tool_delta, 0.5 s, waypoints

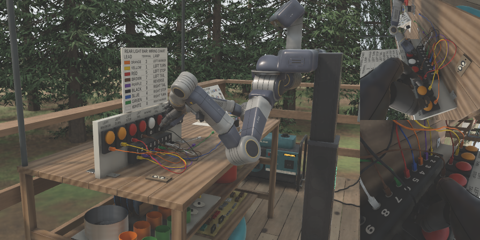R -83 420 1815, -63 59 50, -44 26 -86, 1, tips 16 36 124, 16 59 125, 7 45 63, -10 43 56, -22 42 51. L -53 270 1258, -63 71 33, -46 0 -89, 13, tips 15 -27 124, 15 -67 126, 6 -44 74, -10 -41 66, -21 -39 59. Base. Camera 556, 0 20 98, 100 0 0

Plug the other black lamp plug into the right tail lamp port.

R501499502500501500499t500513496i502489496m500500500r500499500l500500500 L500499500500500500501t500500500i500500500m500500500r500500499l501501499 B500499500
